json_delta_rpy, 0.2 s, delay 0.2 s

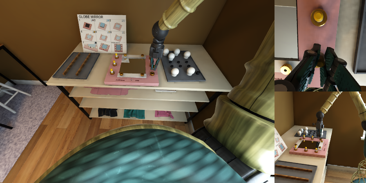R 617 -322 83, 1 0 -100, -57 -82 -1, 12. Base. Head -19 52. Camera 121 -25 521, 58 -20 -79, -33 -95 0

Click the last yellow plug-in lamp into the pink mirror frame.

{"arm": {"position": {"x": -9.9, "y": 8.4, "z": -2.0}, "grip": 0.00}}
